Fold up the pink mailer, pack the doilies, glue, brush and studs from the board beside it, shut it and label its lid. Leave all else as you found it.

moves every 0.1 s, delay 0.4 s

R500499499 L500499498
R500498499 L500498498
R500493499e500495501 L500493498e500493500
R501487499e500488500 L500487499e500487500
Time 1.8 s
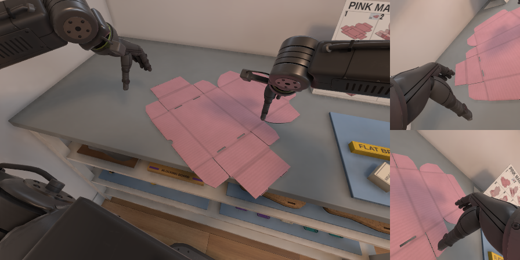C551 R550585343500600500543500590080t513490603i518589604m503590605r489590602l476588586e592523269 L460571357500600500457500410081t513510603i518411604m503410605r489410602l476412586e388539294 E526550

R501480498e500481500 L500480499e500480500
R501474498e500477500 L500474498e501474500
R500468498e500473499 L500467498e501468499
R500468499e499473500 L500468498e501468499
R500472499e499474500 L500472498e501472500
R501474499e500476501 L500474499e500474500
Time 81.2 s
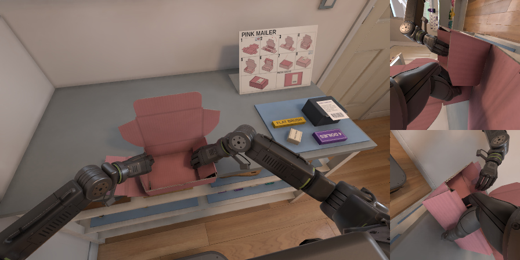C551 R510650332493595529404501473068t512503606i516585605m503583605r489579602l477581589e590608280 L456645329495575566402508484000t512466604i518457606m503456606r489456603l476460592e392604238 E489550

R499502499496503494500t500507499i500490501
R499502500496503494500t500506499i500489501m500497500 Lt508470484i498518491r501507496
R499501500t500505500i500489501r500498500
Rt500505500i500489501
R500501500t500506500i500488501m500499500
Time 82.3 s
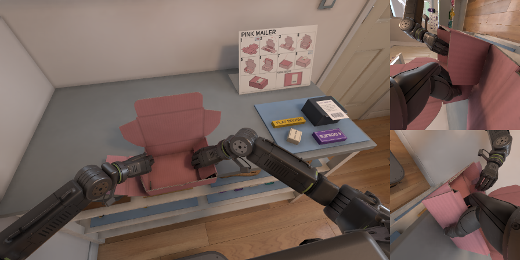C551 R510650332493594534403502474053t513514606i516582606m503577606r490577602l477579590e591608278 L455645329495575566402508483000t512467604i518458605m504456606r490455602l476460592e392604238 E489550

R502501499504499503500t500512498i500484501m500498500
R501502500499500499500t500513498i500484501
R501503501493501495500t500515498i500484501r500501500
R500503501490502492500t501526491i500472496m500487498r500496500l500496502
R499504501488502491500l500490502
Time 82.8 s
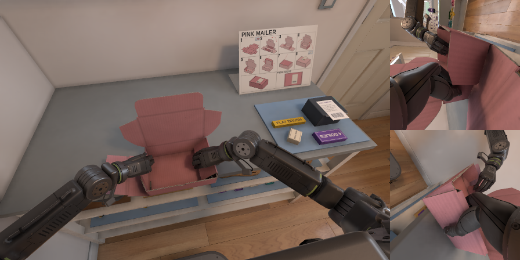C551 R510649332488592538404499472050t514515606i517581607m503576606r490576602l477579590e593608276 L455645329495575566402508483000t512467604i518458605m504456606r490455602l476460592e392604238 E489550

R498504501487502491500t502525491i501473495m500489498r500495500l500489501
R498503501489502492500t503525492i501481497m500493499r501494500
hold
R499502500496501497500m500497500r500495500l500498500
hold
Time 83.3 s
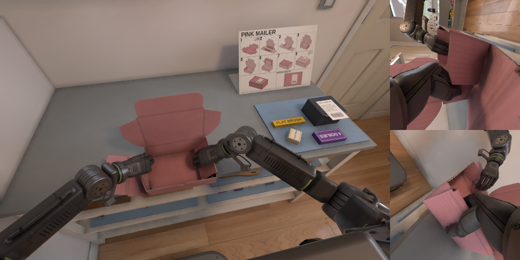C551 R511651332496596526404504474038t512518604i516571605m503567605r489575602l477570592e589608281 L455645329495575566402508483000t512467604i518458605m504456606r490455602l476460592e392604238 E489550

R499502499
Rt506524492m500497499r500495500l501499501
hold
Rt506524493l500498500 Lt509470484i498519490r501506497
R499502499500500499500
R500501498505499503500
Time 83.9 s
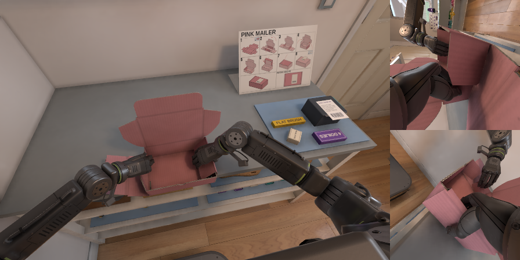C551 R510651332500598521403505474037t511518604i517570605m503566605r489572602l477569592e587608283 L455645329495575566402508483000t512467604i518458605m504456606r490456602l476460592e392604238 E489550

R501500498511499507500
R502498497516498510500
R502497497517498511500
R502497497510499506500
R500498499500500501500r500496499l500501500
R499500500493501496500
R498501501489502494500
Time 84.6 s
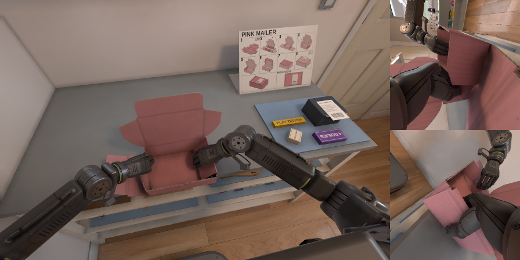C551 R511650332493594532404502473038t514518604i517570605m504567605r490573603l477567591e592608278 L455645329495575566402508483000t512467604i517458605m504456606r490455602l476460592e392604238 E489550

R497501501488502493500
R498502500487502493500t502515497i500488500m500498500
Rt503516496i500487499r500495500
R499502499494501497500t504520495i500485499m500497500r500495500
Rt505523493i500482498m500496499r500495500l500499500
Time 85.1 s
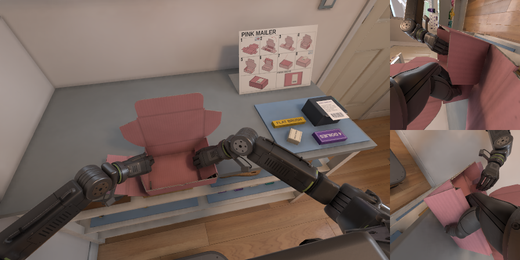C551 R511651332494595531404503473038t514518604i517570605m504567605r489574602l477568591e591608279 L455645329495575566402508483000t512467604i517458605m504456606r490455602l476460592e392604238 E489550

Ri500483498
Rr501495500
Rm500498500
hold
hold
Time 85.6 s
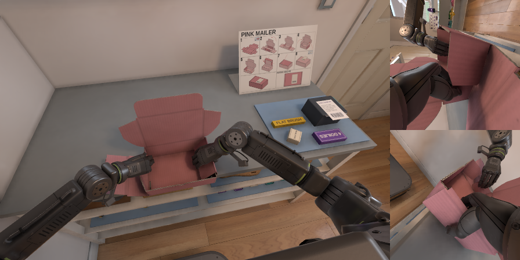C551 R510651332500598520404505474037t512519604i517570605m504566605r489572602l476568591e587608283 L455645329495575566402508483000t512467604i517458605m504456605r490455602l476460592e392604238 E489550

Rt503512498i500492500m500499500r500498500
Rt499500500i500499500m500500499r499500500l500500501
Rt500499500i500501500m500501500r500501500l500501500
R499501500t500499500i500501500m500502500r500502500l500502500
Rt500499500m500502500r501502500l500502499
Rt500498500i500501500m500503500r500503500l500502500
Rt500497500i500502500m500503500r500503500l501502500
Rt500497500m500502500r500502500
Rm500499500r500499500l501502500
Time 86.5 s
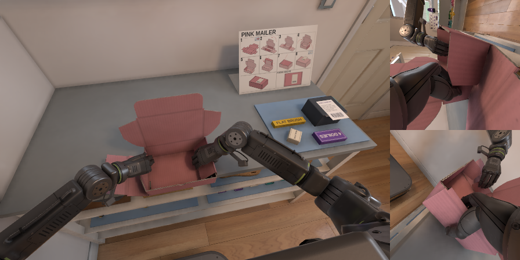C551 R510651332500598520404505474042t512516604i516574604m504568605r489574602l476570591e587608284 L455645329495575566402508483000t512467604i517458605m504456605r490455602l476460592e392604238 E489550

Ri500500501m500499500r500497500l500503500
R500501499500503500500t500492500i501503501m500503500r500499500l501504500 Lt509469483i499518491r500505497
R501501498499508502500t501490500l501500501e502506491
R502500496498513504500t501490500i502501501r500499500l500500501
R502500495498516505500r500499500
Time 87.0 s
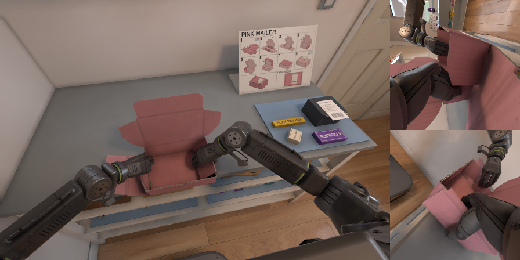C551 R510651332501598520404506474048t512512604i516576604m503570605r490577602l477574591e587608284 L455645329495575566402508483000t512467604i517458605m504456605r490455602l476460592e392604238 E489550

R502499495498518506500t501495500i500501500m500503500r500501500l499501500
R503499495497520506500l500499500
R502497495497520506500t500501501i499496500m500499501l500497501
R502496497497516505500r499499500l500501500
R502494499498511504500i500490500m500495500r499499500
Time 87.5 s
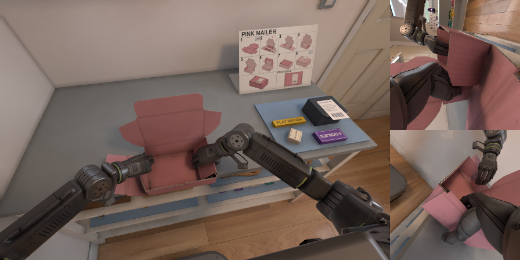C551 R511651331499598518401502486062t512501604i518580606m503573605r490576602l477577591e588609280 L455645329495575566402508483000t512467604i517458605m504456606r489455602l476460592e392604238 E489550

R501493501500505502500t500501500i500496500m500499500r499499500
R502492502501501501500t500499500i500496500l499501500
R503493502501498500500t501506501i500499500m500498500
R503495502501496500500t501520500i500492500m500494499r499496501l499500500
R503497502501495499500t502532497i500485499m500490499r499494501l500498501
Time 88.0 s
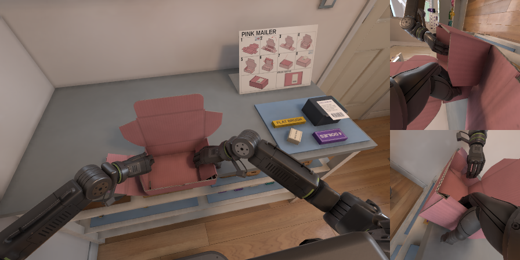C551 R511650330496599513401495509061t512500605i517575606m504574606r491582602l478580590e591611274 L455645329495575566402508484000t512467604i517458605m504456606r489455602l476460592e392604238 E489550

R503498501501495499500t502529495i499483498m500489498r499492501l500498501
Rt502525492i499477495m500481496r500492500l500498501
Rt502524492i499477496m500482497r500493500
Rt501521493i500480496m500485497r500493500l500498501
Rt501517496i500486498m500491499r500493500
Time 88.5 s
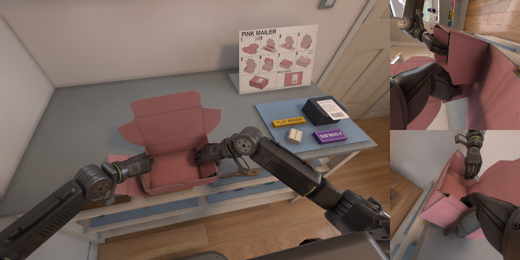C551 R512647330495599513400494506042t513515605i518570605m504571605r490581602l477580590e591610276 L455645329495575566402508484000t512467604i517458605m504456606r489455602l476460592e392604238 E489550

Rt501512498i500490499m500493499r500498500
R501499500t500506499i500493499m500495499
R501503500t500503500i500495500m500495499r500499500 Lr501505498
R501507500t499501500i500496500m499496499r500499500
R501509499r500498500
R500510499t500503500m500496499
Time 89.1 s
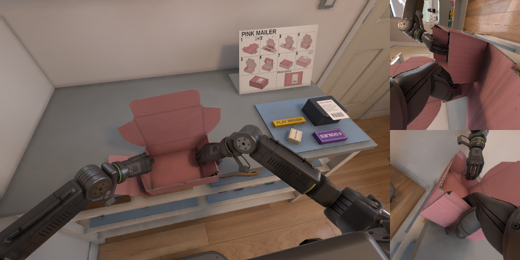C551 R512647331496599513400496503036t513515604i518565605m504565606r490576602l477577591e591609277 L455645329495575566402508484000t512467604i517458605m504456606r489455602l476460592e392604238 E489550

R500508499t500501500i500498500m500498500r500499500
Rt501500500i500500499m501500500r500501500l500501500
Rt501498500i500501500m500501500r500501500
R500501499500501499500t500497500i500501500m500501500r500502500l500502499
Rt500497500i500501500m500501500r500502500l500503499
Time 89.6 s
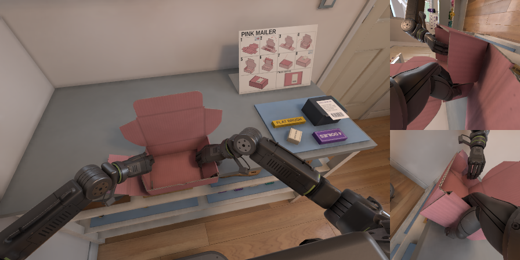C551 R512650331494599513400494503039t512515604i518566605m504566606r490576602l477577591e591610276 L455645329495575566402508484000t512467604i517458605m504455606r490454602l476460592e392604238 E489550

Rt500494500i500504500m500505499r500505500
Rt500488500i500510500m500511499r500508500l500507497 Lt510470483m500509495
Rt501484500i500513500m500515499r500510500l499510495
Rt501485499i499512499m499509499l499509495
Rt501489499i499508499m500503500r500503500l499505497 Lm502508496
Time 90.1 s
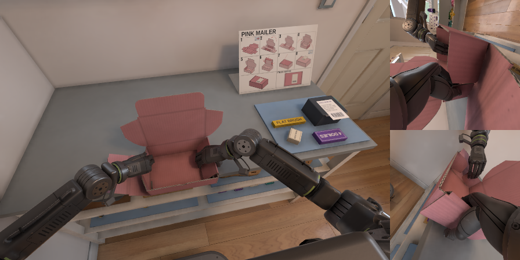C551 R512651331495599513400494503046t512511604i518570605m504569606r490580602l478579590e591610275 L455645329495575566402508484000t512467604i517458605m504455606r490454602l476460592e392604238 E489550

Rm500498500r500498500l499500500
Rt500506501i500496501r500495500l500495503
Rt500518502i500490502m500497500r499490500l500492504
Rt500526502i500485502m500495500l500499501
Rt501524500i500485501m500495500r500496501l500499501
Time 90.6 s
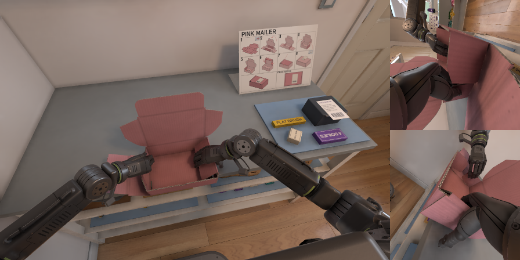C551 R512651331495599513400495503080t513491603i517587604m504582605r490590602l477589585e591610275 L455645329495575566402508484000t512467604i517458605m503456606r490454602l476460592e392604238 E489550

R500498499500500500500t500509500i500493501m500498500r500497501
R498492499500497502500t500493500i500501500m500502500r501500500
R497485498500493504500t500497499i500493499m500492500r500489499l500491504
R496480498500492507500t500499499i500493499m500492500r500491499l500492503
R495478498499492510500t500501499i500495500m500494500r500493500l500495502
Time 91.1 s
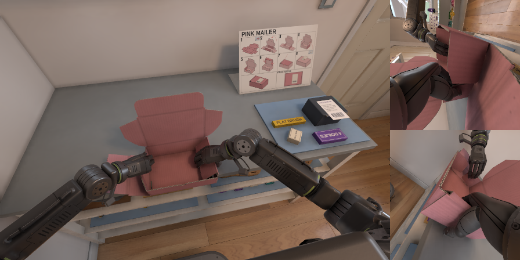C551 R512651331495599513400494503047t513516605i518576606m504576605r490583603l477584588e591610275 L455645329495575566402508483000t512467604i517458605m504456606r490454602l476460592e392604238 E489550

R495478499497493512500t500499500i500501500m500501500r500499500l501500500
R495478499496493513500t500496500i500505500m500505500r500503500l500504498
R496479499495494516500t500491501i500511500m500511500r500509500l499509496
R498480499494495519500t500487500i500513500m500518499r500514499l500508496
R502482500494496521500t500484497i500512498m500521498l500507496
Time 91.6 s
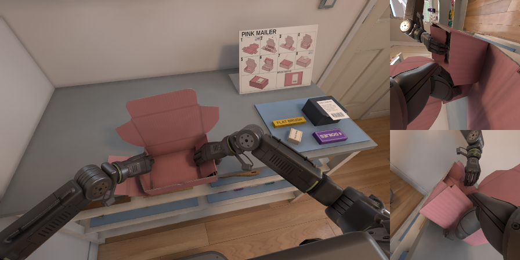C551 R510644330484598511401485493050t513508605i518572605m504571605r490576602l477576591e592608277 L455645329495575566402508483000t513467604i517457606m504456605r490456601l476460592e392604238 E489550

R504484501495498521500t500486495i500508497r500508499l499506497
R504489501497499516500t500493498i500506497m500503500r500501500
Rt499500500i500501500m500496501r500499501
Rt502503502i500498502r500497501
Rt500504502m500497501 Lt508470483r500502499
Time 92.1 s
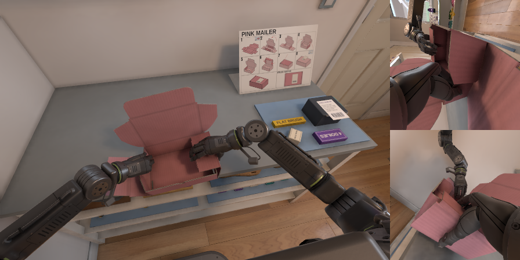C551 R509636330462592502408462488080t513491604i518589604m504592604r490591601l478583588e592609277 L455645329495575566402508483000t514467604i517457606m504456605r490456601l476460592e392604238 E489550

Ri500496501r500499500
Ri500497501
Rt500503501i500497501
hold
R499500499i500497501
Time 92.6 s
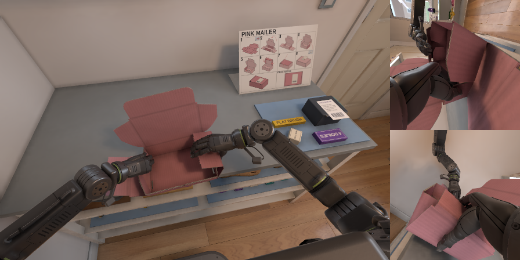C551 R509634330452588500413452489080t513488603i518591603m504590605r490590602l476588586e591610274 L455645329495575566402508483000t514467604i517457606m504456605r490456601l476460592e392604238 E489550

hold
Rt500501500
Ri500497501
R499499499
Rt499501500i500497501
Ri500496501
Ri500496501
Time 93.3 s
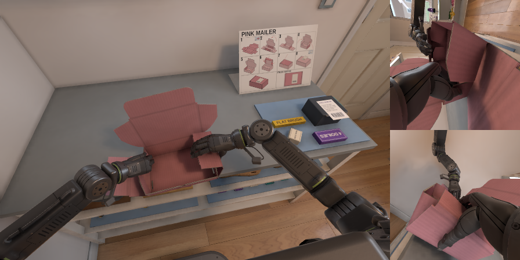C551 R509634330452588500413452489080t513490603i518589604m504590605r490590602l476588586e591610274 L455645329495575566402508483000t513467604i517457606m504456605r490456601l476460592e392604238 E489550

Rt500502501i500495501
Rt500503501
R500500499i500495501
Rt500504501
Ri500495502
Rt501504501i500494502
Ri499493502
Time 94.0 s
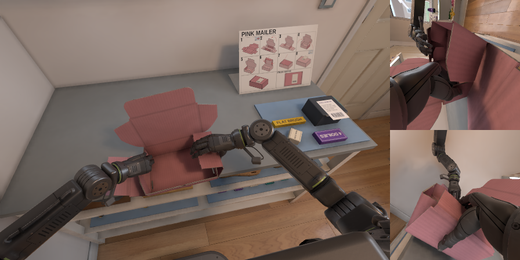C551 R509634330452588500413452489080t512490603i518584605m504590605r490590602l476588586e591610274 L455645329495575566402508483000t513467604i517457606m504456605r490456601l476460592e392604238 E489550

Rt501505501 Lt507470483i498519490
hold
hold
Rt500504500i500494501
hold
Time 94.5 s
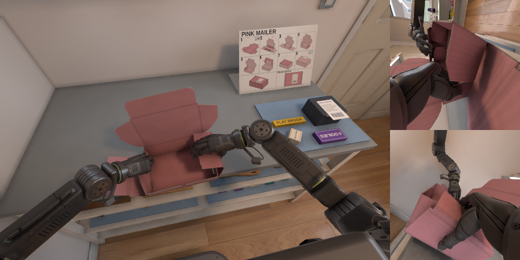C551 R509634330452588500413452489080t513489603i517583606m504590605r490590602l476588586e591610274 L455645329495575566402508483000t513467604i518457606m504456605r490456601l476460592e392604238 E489550

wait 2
Ri500494501
hold
Ri500493502
Ri500493502
Ri500493501
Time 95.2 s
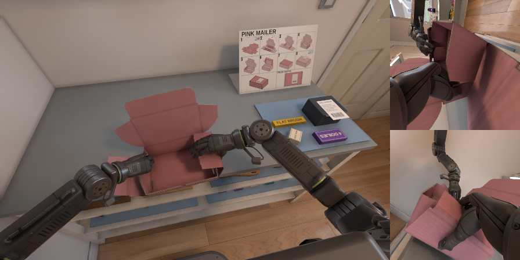C551 R509634330452588500413452489080t513490602i518583606m504590605r490590602l476588586e591610274 L455645329495575566402508483000t513467604i518457606m504456605r490456601l476460592e392604238 E489550

Ri500493501
Ri500494501
Ri500496501
hold
Ri499494501
Ri499494501
hold
Ri500494501
hold
hold
Ri500493502
hold
Ri499494501 Lr500502500
Ri499494501
hold
Ri500496501
Rt501504501 Lr501503499
hold
Ri500495501
hold
Ri500496501
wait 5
Rt500504501
hold
Ri499496501
hold
hold
hold
Ri500496501
hold
Ri500497501
hold
Ri500497501
Ri500496501
hold
Ri500497500
Ri500498500
Ri500499500
Ri500499500
hold
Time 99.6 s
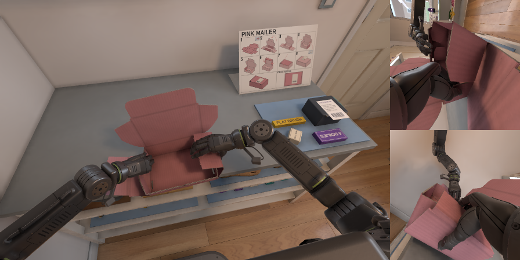C551 R509634330452588500413452489080t513490603i518586605m504590605r490590602l476588586e591610274 L455645329495575566402508483000t513467604i518457606m504456605r490456602l476460592e392604238 E489550

Ri500500499
R501500499499499502500
R505503500499498509500i500501500
R509506500498497516500
R511508500498496520500i500501500
R510508499497496521500e489508495
R509508499498496519500i501501500e493504500
R506507500498496515500t499505501i501498501m500497500r500497500l500498501e496500505
R501505499i501497501e499497508 Lr500504498
R496504498500497502500t499507503i500499500m500496500r500497500l500498501e501496508
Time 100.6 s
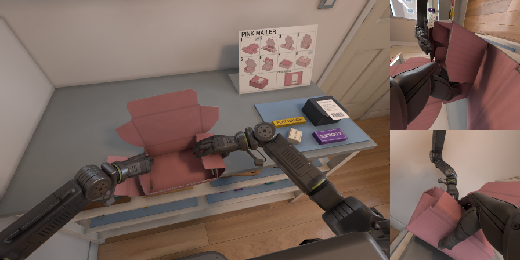C551 R511636330438578496423438487080t513491603i517588604m504590605r490590602l476588586e588613272 L455645329495575566402508483000t513467604i518458605m504456605r490456602l476460592e392604238 E489550

R493502497501498498500t499508502i500499500m499500500r500496500l500497502
R493502498501499496500t499514502i500497501m500499500
R495501498t500519501i500493502m500498500
Rt501525501i500488503m500495500r500496501 Li497521489
Rt501533499i500480505m500493501r500493501
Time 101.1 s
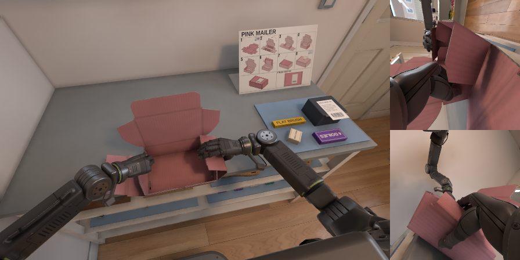C551 R512638330427567491434426486080t513492603i518587605m504587605r490587602l476586587e588613273 L455645329495575566402508483000t513466604i518457606m504456605r489456602l476460592e392604238 E489550

Rt500529498i500482504m500495501
Rt500524499i500487503m500498500r500496501
Rt499518500i500490503m500501500r500495501
R503498500500501503500t500509501i500495502m500501500r500498500
R509496500499501510500t500500501i500499500m500499500r500499500e503499498
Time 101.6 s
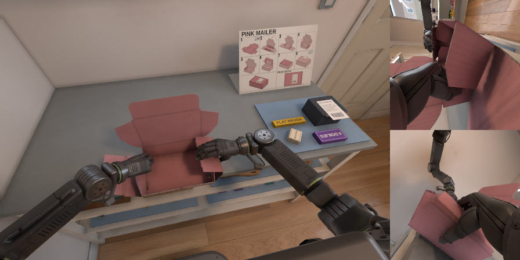C551 R511639329429570491431429484074t514498605i518588604m503583606r490585602l476583588e588612274 L455645329495575566402508483000t514466604i518456606m504456605r489457602l476460592e392604238 E489550

R517494500498502512500t500500501i500501500m500500501r500501500l500501500e507497497
R523493501498503510500t500500501m500501500r500503500l500502499e511495495 Lt505471484
R525489502499505502500t500499500m500503500r500504500
R522484501501507493500t500498500m500503500r500504500l500503498
R518481498501510486500t500498499i500502499m500503500
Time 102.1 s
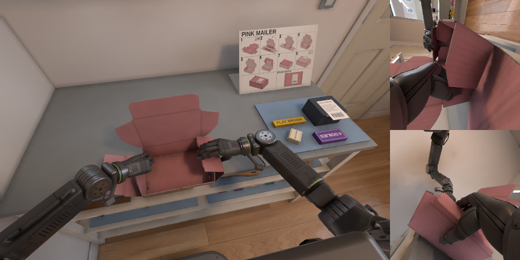C551 R513638329424564491437424486076t513496605i517587605m503583606r490584602l476583588e589612273 L455645329495575566402508483000t514466604i518456606m504456605r489457602l476460592e392604238 E489550

R514481496500512482500t500496499m500503500r500502500l500503498e534477484
R511485494498514482500t500496499i500501500
R508489492497516483500t500496499m500502499
R506493491496517484500
R505495491496517484500
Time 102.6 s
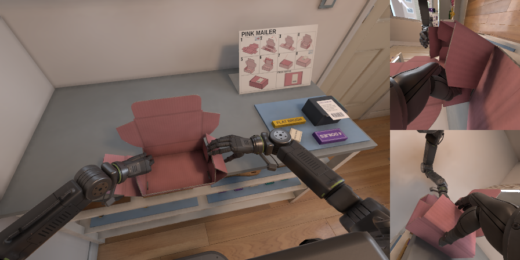C551 R521633330428569498431428492080t513494605i517588605m503587606r490590602l477584588e597608270 L455645329495575566402508483000t513466604i518456606m504456605r489456602l476460592e392604238 E489550

R504497491495518485500
R504497491495518487500
R504498491494519489500
R503499491494520491500
R502500490494520493500
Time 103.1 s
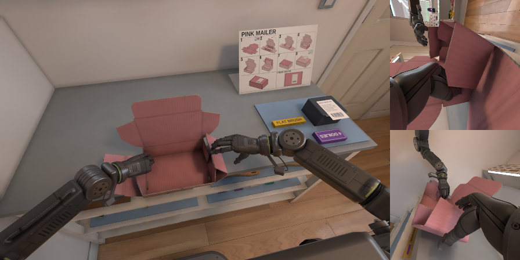C551 R525630328448585508416448513080t513490603i518589604m503589605r490590602l477585587e610596265 L455645329495575566402508483000t513466604i518456606m504456605r489456602l476460592e392604238 E489550

R500500490493521496500
R499501490493521498500
R499502491493523500500
R499503492494523501500
R499503493496524502500
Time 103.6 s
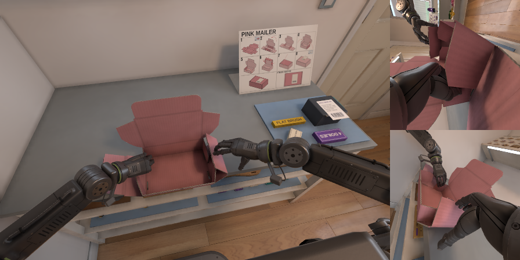C551 R527630324465593513417463541080t513490603i518589604m503589605r490590602l477585587e618582265 L455645329495575566402508483000t513466604i518456606m504456605r489456602l476460592e392604238 E489550

R498504493497524503500
R498505494498524504500
R497505494499524505500
R496505494500524505500
R495505494501524506500
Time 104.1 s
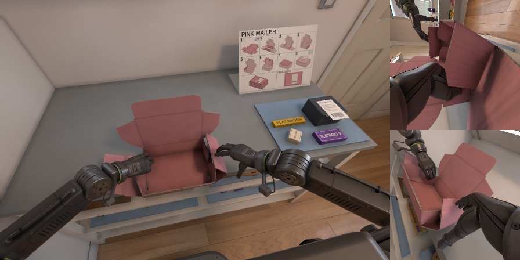C551 R527631321468594515435467568080t513490603i518589604m503589605r490590602l477585587e616590256 L455645329495575566402508483000t513466604i518456606m504456605r489456602l476460592e392604238 E489550

R494506494501524507500
R492506493503523507500
R490505493505523507500
R489504492507522507500e434515448
R487504491510521507500e435507450 Li497522488r501504498
